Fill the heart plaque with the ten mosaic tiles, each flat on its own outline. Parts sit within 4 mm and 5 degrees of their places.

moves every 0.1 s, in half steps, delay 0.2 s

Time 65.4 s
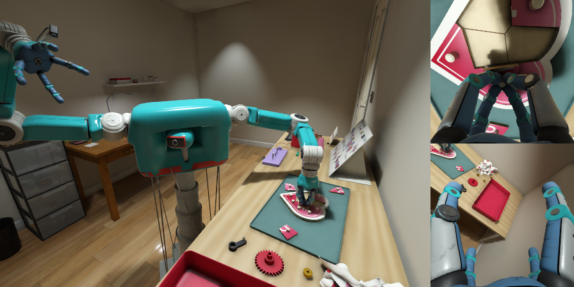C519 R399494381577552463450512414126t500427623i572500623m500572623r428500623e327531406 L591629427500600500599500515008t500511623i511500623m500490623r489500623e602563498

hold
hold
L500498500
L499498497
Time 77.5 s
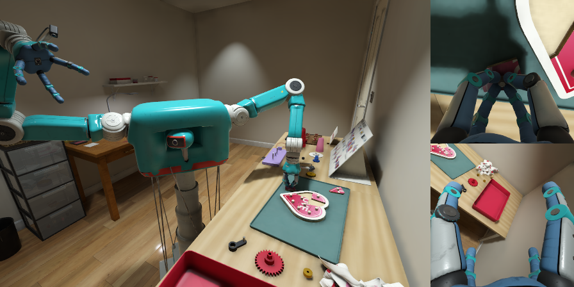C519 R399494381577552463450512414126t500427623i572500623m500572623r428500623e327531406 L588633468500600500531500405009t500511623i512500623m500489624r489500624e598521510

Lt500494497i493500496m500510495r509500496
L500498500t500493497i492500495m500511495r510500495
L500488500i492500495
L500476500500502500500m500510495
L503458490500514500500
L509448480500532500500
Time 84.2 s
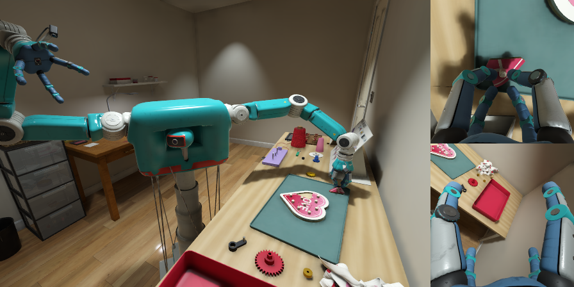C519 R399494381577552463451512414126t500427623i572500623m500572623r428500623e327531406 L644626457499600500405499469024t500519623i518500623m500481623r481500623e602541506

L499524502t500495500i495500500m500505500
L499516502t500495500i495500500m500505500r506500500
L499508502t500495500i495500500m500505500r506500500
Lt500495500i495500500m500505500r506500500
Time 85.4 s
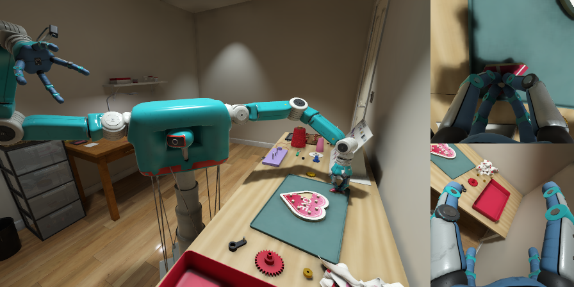C519 R399494381577552463450512414126t500427623i572500623m500572623r428500623e327531406 L643632457500600500405500469007t500510623i511500623m500489623r490500623e603545506

L431454484500516500500
L411482479500520500500
L401496476500522500500
L399498475500524500500
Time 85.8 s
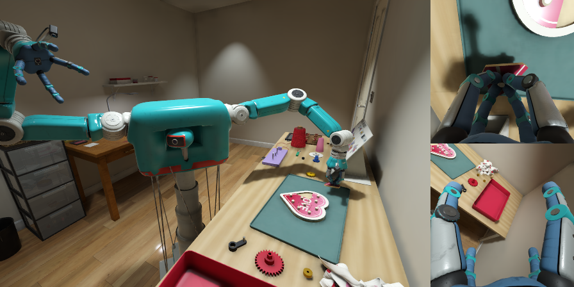C519 R399494381577552463450512414126t500427623i572500623m500572623r428500623e327531406 L632622454500600500403501478007t500510623i511500623m500489623r490500623e601533508

L399498475499524502500
L403500477499522502500
L422512483500518500500
L445522487500514500500
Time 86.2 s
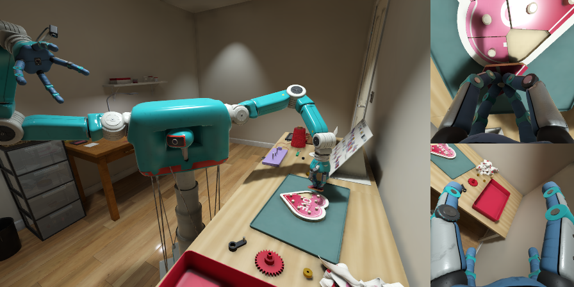C519 R399494381577552463450512414126t500427623i572500623m500572623r428500623e327531406 L610622449500600500400500495007t500510623i511500623m500489623r490500623e600529508

L470518492
hold
hold
hold
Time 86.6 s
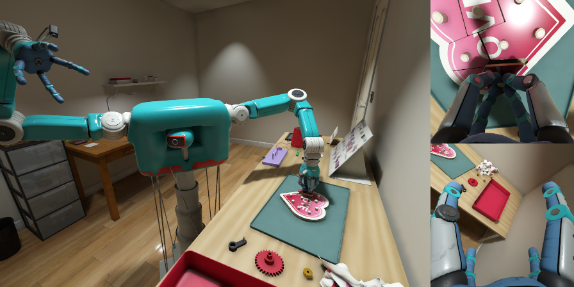C519 R399494381577552463450512414126t500427623i572500623m500572623r428500623e327531406 L600626446501600500400501503007t500510623i511500623m500489623r490500623e601534507

hold
hold
hold
L501498503
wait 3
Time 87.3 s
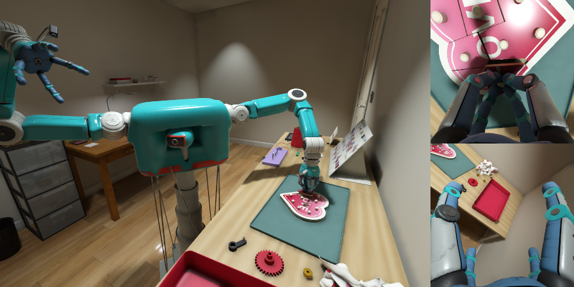C519 R399494381577552463450512414126t500427623i572500623m500572623r428500623e327531406 L601626447500600500400500503007t500510623i511500623m500489623r490500623e601534508

L497504501500504500500
L495510502500506500500
L495512502
L497510501
L499508502
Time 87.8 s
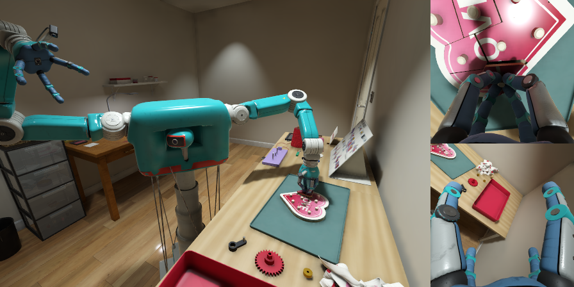C519 R399494381577552463451512414126t500427623i572500623m500572623r428500623e327531406 L600628447500600500400500506007t500510623i511500623m500489623r490500623e602535507

L499506502
L500504500
L500502500
L500500500
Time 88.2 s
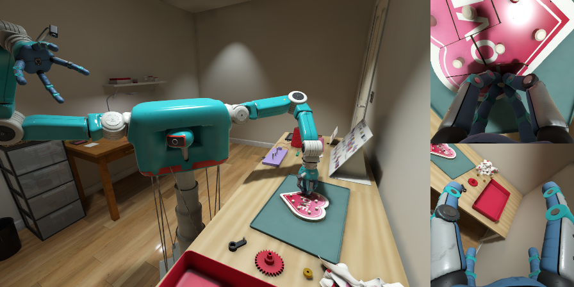C519 R399494381577552463451512414126t500427623i572500623m500572623r428500623e327531406 L600630447500600500400500506007t500510623i511500623m500489623r490500623e602537507

hold
hold
L500500500
L501500503
L501502503
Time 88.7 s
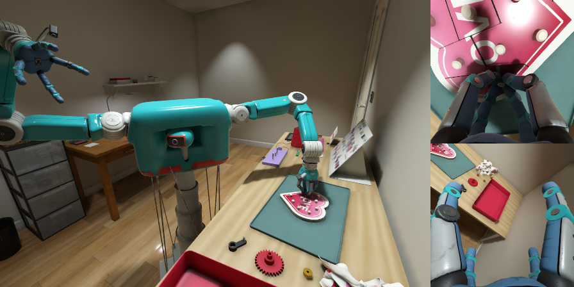C519 R399494381577552463450512414126t500427623i572500623m500572623r428500623e327531406 L600630447500600500400500506007t500510623i511500623m500489623r490500623e602537507

Lt500496498i493500497m500505498r507500497
L500500500t500499499i498500499m500502499r502500499
Lt500501500i501500500m500499500r499500500
Lt500502500i502500500m500498500r498500500
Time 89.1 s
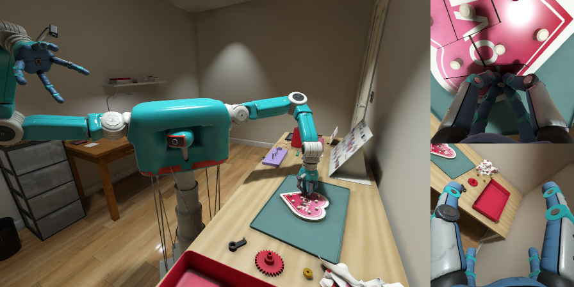C519 R399494381577552463450512414126t500427623i572500623m500572623r428500623e327531406 L600631447500600500400500506007t500510623i511500623m500489623r490500623e602538507

Lt500503500i503500500m500497500r497500500
Lt500504500i504500500m500496500r496500500
Lt500504500i504500500r495500500
Lt500503500
hold
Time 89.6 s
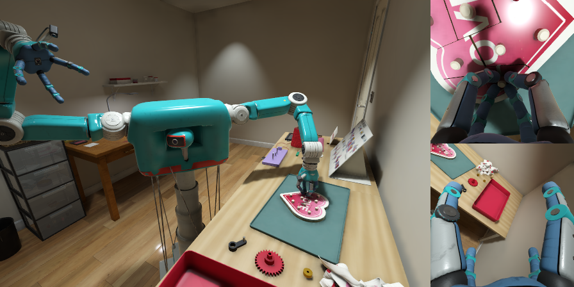C519 R399494381577552463450512414126t500427623i572500623m500572623r428500623e327531406 L600631447500600500400500506015t500514623i514500623m500485623r486500624e602538507

hold
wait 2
L499494502r500500499
L499482502
L500470500t500502500i502500500m500498500r498500500
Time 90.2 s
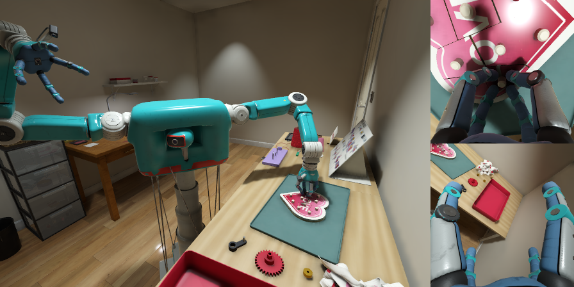C519 R399494381577552463450512414126t500427623i572500623m500572623r428500623e327531406 L600631447500600500400500506019t500516623i517500623m500484623r483500624e602538507

L496462495r498500500
L492456491497500501500t500504500i504500500m500496500r497500500
L484448479483500502500t500511500i511500500m500489500r489500500
L477440468466500504500t500519500i519500500m500481500r481500500
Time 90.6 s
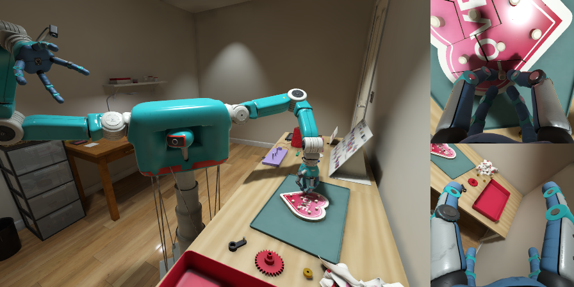C519 R399494381577552463450512414126t500427623i572500623m500572623r428500623e327531406 L599625446500600500400500506022t500518623i518500623m500482623r482500623e601534508

L466434458458500506500t500525500i525500500m500475500r475500500
L458434448456500505500t500524500i526500500m500474500r474500500
L452438438457500503500
L450442435459500504500
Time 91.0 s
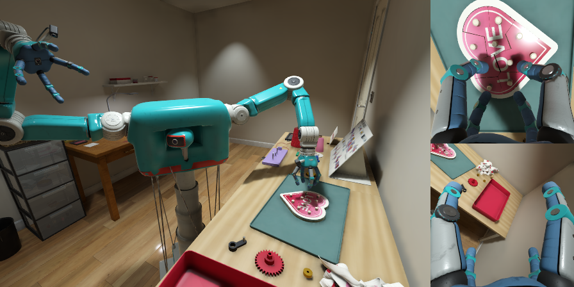C519 R399494381577552463450512414126t500427623i572500623m500572623r428500623e327531406 L593612438497597476400499505063t500539624i537500624m500463624r463500624e597518508

L447444431462502506500
L447448431465500505500
L446452428466500504500
L445454427469500503500
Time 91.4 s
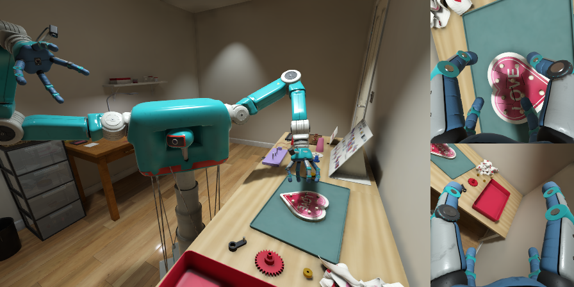C519 R399494381577552463450512414126t500427623i572500623m500572623r428500623e327531406 L582600423494586449400497506088t500551623i551500624m500449623r449500623e594511508

L446454425470500504500
L446456425470500504500e532592477
L446460428471498502500e530602467
L446464433475498504500
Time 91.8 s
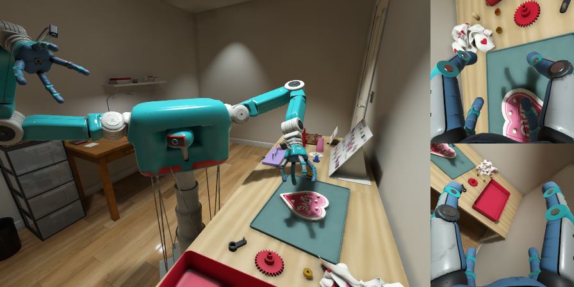C519 R399494381577552463450512414126t500427623i572500623m500572623r428500623e327531406 L571590407492572431400496507089t500551623i552500624m500449623r448500623e599523507

L457470446480500503500
L471480463486500501500
L487490483
L496496495
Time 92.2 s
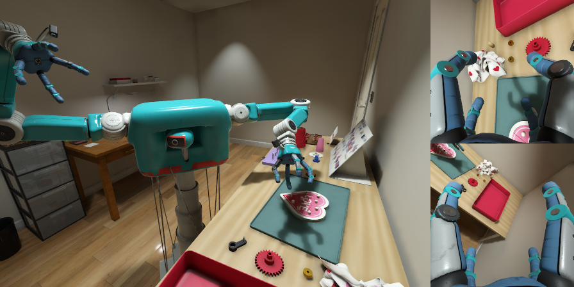C519 R399494381577552463450512414126t500427623i572500623m500572623r428500623e327531406 L561583394491559420400496508089t500551623i552500624m500449623r448500623e604543498

hold
hold
hold
hold
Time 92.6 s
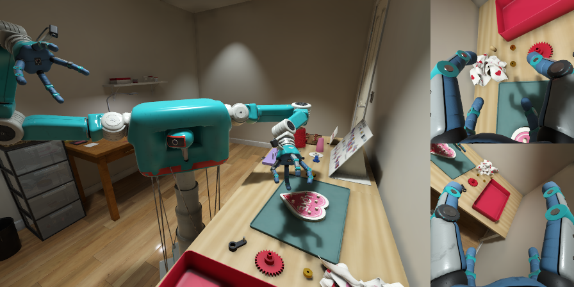C519 R399494381577552463450512414126t500427623i572500623m500572623r428500623e327531406 L559583392491558419400496507089t500551623i552500624m500449623r448500623e604547496

hold
hold
hold
hold
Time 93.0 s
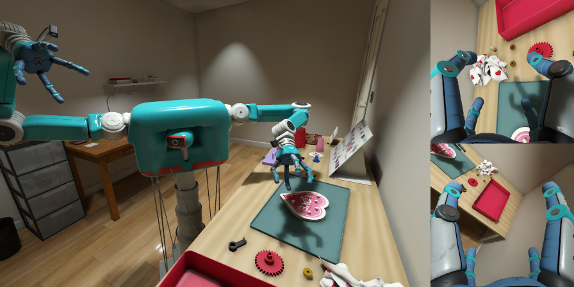C519 R399494381577552463450512414126t500427623i572500623m500572623r428500623e327531406 L560583392491558419400496507089t500551623i552500624m500449623r448500623e604547496

hold
hold
hold
hold
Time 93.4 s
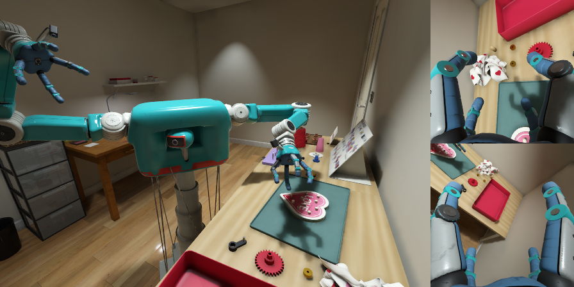C519 R399494381577552463450512414126t500427623i572500623m500572623r428500623e327531406 L560583392491558419400496507089t500551623i552500624m500449623r448500623e604547496

done
